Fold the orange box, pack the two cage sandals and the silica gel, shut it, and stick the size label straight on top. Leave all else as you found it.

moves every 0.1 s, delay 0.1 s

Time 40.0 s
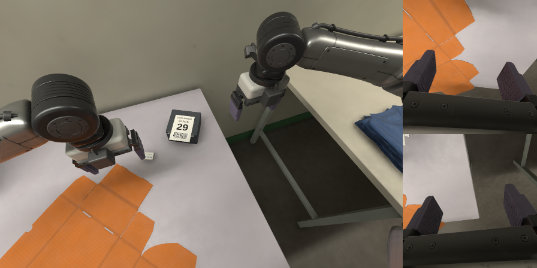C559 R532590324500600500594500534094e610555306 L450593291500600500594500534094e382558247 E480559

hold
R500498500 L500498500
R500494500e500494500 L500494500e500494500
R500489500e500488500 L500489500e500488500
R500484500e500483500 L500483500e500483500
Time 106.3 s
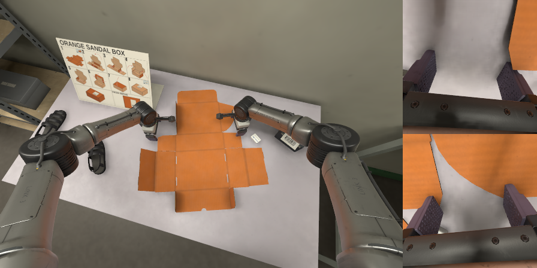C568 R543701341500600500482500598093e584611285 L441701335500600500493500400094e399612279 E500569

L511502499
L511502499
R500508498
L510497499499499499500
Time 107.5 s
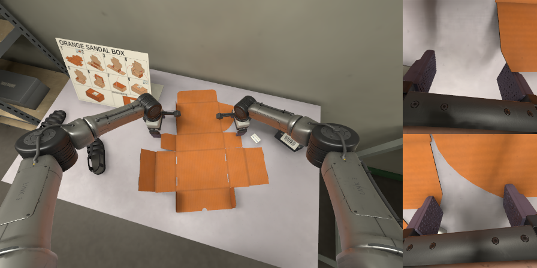C568 R543700341500600500481500598093e584611285 L449688335500600494494494400094e400607283 E500569

L523489500499496500500e513495509
L527494500499496500500
L528497500499497500500
L529501499500497500500
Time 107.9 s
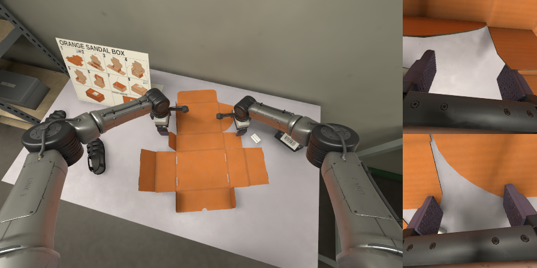C568 R543701341500600500481500598093e584611285 L460684336500600493499493400094e407606286 E500569

L528505499501496501500
L528512500502496500500
R499507497 L526518500503497500500
R499503497 L520522499504497500500
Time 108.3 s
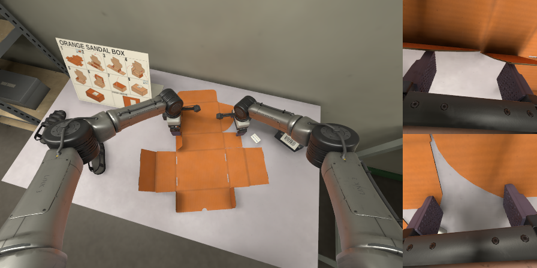C568 R543701341500600500481500598093e584611285 L472688336501600495504494400094e417610288 E500569

R501498497 L514522499504498500500
R508492497 L507514499503499500500
R517489500 L503506499
R521496502 L501502500
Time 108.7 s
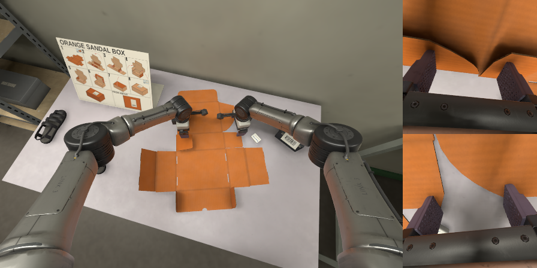C568 R546698340500600500482500598093e589609285 L477694336500600499507499400094e422614287 E500569

R518505502 L501504500
R510507500 L501509500
L502513500
L502509500
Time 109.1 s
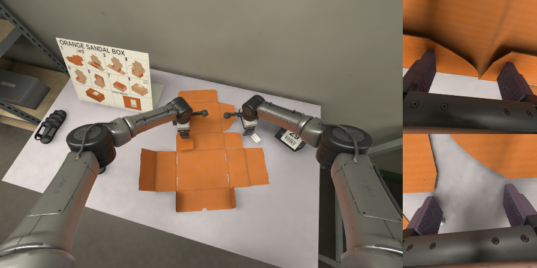C568 R552699341500600500482500598093e590610284 L478697336501600499507499400094e424615287 E500569

hold
hold
R502500500 L500506500
R503501501 L500509500
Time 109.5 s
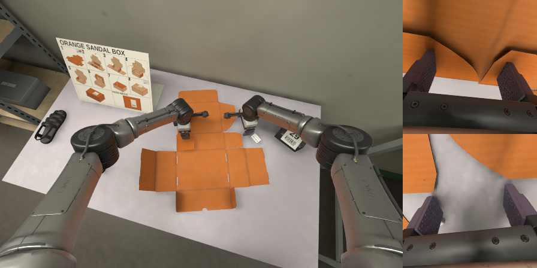C568 R552699341500600500482500598093e591610284 L479698336501600499507499400094e425616286 E500569

R503504501
R500506500
R498505500
R497502500
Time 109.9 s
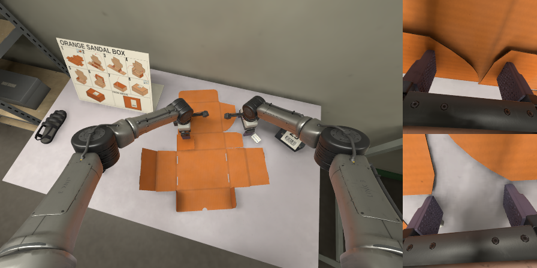C568 R552701341500600500482500598093e589611284 L479698337502600499506499400094e425616286 E500569

R494502499
R491502499 L499509498
R489502498500499500500
R490502498
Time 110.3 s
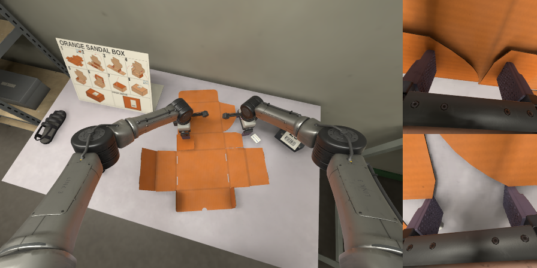C568 R550701342501600500481500598093e588611284 L478698337502600499506499400094e424616286 E500569

R490502498
R490501497
R490497497
R489491497498500502500
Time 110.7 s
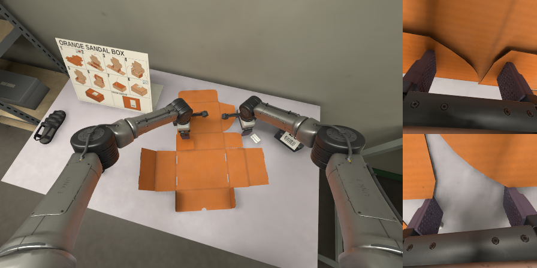C568 R550700341502600500481500598093e588611284 L478698337501600499506499400094e424616286 E500569

R488485498
R487482498497500501500e501488505
R485481497497501501500e499488507
R483481497497502501500
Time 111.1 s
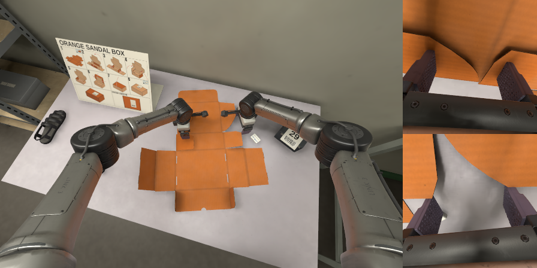C568 R548693341502600497482504598093e589606286 L478698337501600499506499400094e424616286 E500569

R480483497
R477484497498502501500
R473488496498503501500
R470491496498503501500
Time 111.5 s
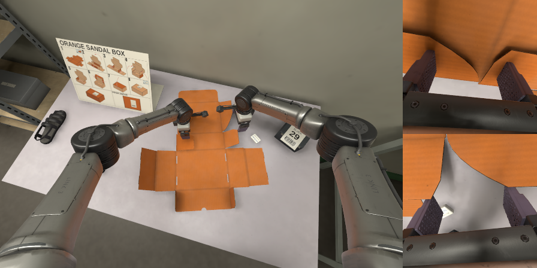C568 R540686341501600494485506599093e587603288 L478698337502600499506499400094e425616286 E500569

R469496495499503500500
R470498496499503500500 L500508497
R470502497500503500500 L500504497
R471505497501504500500e478503505 L499498497e499495503
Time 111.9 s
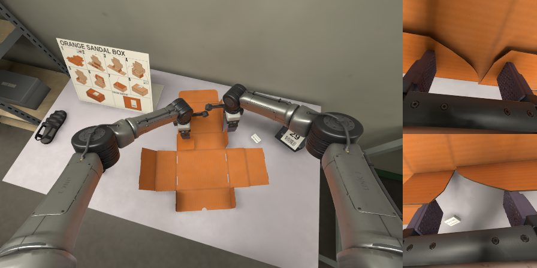C568 R527685340501600493490507599093e579605290 L478698337501600499506499400094e425616286 E500569

R471511496502504500500e477505503 L498492497
R474517497502503501500 L497488499
R478523498503502501500 L497492501
R483525498503502500500
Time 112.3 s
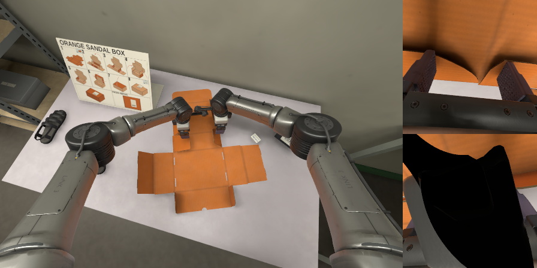C568 R516691339500600496495504600093e569608290 L477695336501600500507500400094e422613287 E500569

R490523499503501500500 L500500499
R495518499
R499510500502500500500
hold
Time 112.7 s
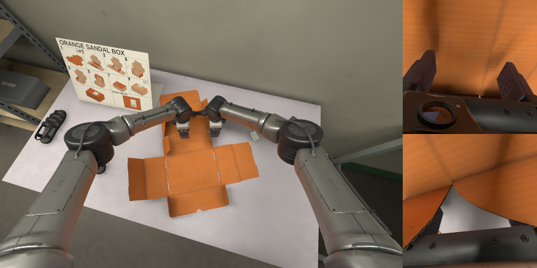C568 R513698338500600498496502600093e564612289 L477695336500600499507499400094e422613287 E500569

hold
hold
hold
L500501500
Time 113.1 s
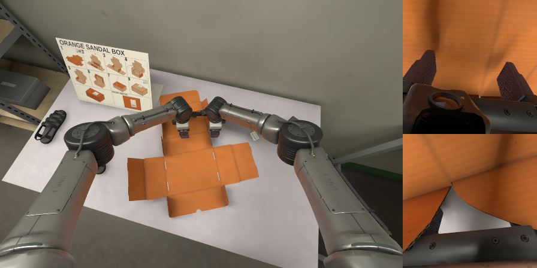C568 R513699338500600499496501600093e564613289 L477695336501600499507499400094e422613287 E500569

L501501500
L501501500
hold
hold
hold
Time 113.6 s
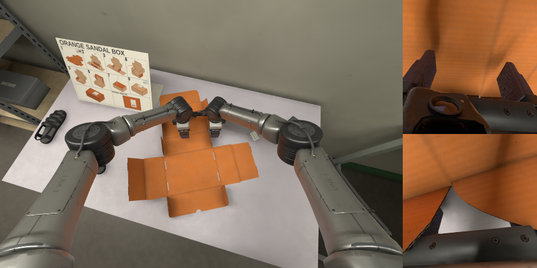C568 R513699338500600499496501600093e564613289 L478695336501600499507499400094e422613287 E500569

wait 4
R500499500
R501492501500499500500 L502500501
R503484501 L503497501501501500500
R507473501501499500500 L499484501
R509467501e524478507 L492471500
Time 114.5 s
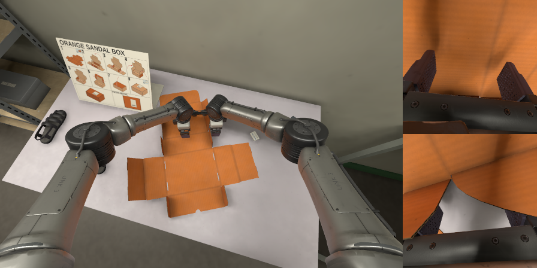C568 R515692338500600500495500600093e569609290 L478692336501600500506500400094e421612288 E500569

R510468501 L489470501
R510473501499501500460 L490476501499500500466
R513472501499507500460 L490477500499497500500
R515469502500514500460 L489476502500492500500
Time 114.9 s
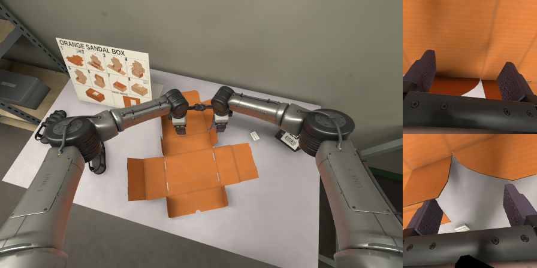C568 R519681339500600500496500600093e576603292 L474682337501600500506500400094e415607289 E500569

R514470504500524500500 L491482506500483501500
R512475505499532500465 L495491510500474500500
R512478505499536500500e512489500 L497497510500470500500e504499502
R512479504500537500500e512489500 L497498511500469500500
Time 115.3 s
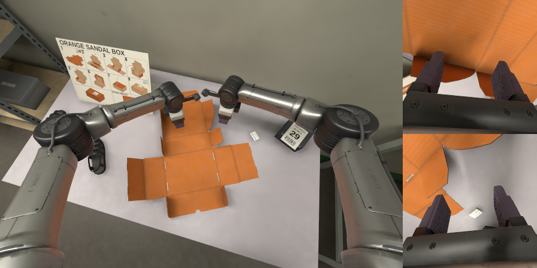C568 R525667341500600500541500591058e585596292 L471675340500600500540500408064e411604289 E500569

R512479504500537500500e512490499 L497497512500469500500
R511478505500537500500 L497498511499469500500
R511478505500537500500 L497498510500469500500
R512478505500537500500 L497498511500469500500
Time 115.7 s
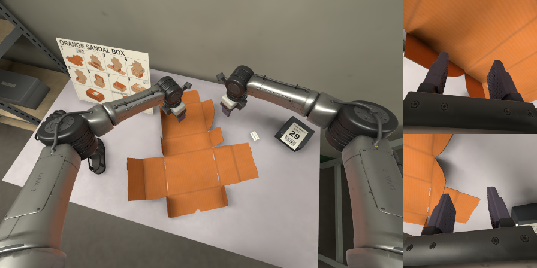C568 R530658343500600500583500556050e590592291 L469674345500600500577500436060e414605290 E500569

R512478504500537500500 L497497511500469500500
R512478504500537500500 L498497512500469500500
R511478505500537500500e509488499 L497497511500469500500
R511479505499536500500 L497498511500470501500
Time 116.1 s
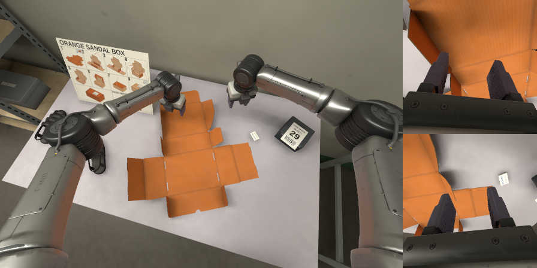C568 R535649345500600500600500504050e595589290 L468673350501600500598499478060e416606290 E500569

R509483504499529500500 L497498509500476501500
R507488502500521500500 L499499506500483500500e503497502
R503494501500512500500 L499500503500491500500
R501498500
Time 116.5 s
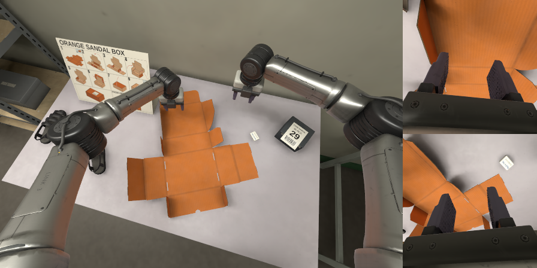C568 R538643346500600500596500471050e597586290 L467672352500600499600500505060e418605291 E500569

hold
L500499500501500500500
hold
L500500500500500500500
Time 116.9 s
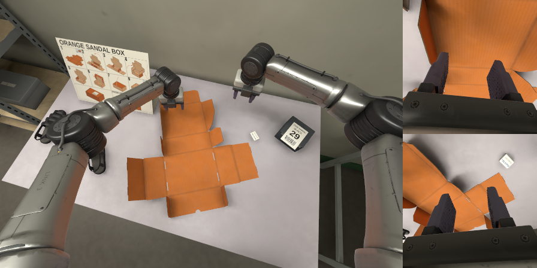C568 R538643346500600500596500471050e597586290 L467672353500600500600500505060e418605291 E500569

R500501500500498500540 L500501498500500500534
R499505500500492500540 L502502490500499500500
R497511500500484500540 L502504480
R495517499500475500540 L504506467500498500500
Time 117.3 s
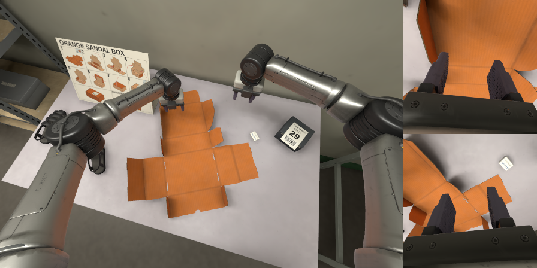C568 R538644346500600500598500479050e597587290 L468673350500600500600500506060e417605290 E500569

R495521499500467500540 L505508458500497500500
R495523499500464500538 L507508454499497500500
R495523499500463500500e493506501 L507508453499497500500
R495523499500463500500e492505502 L507508454500497500500
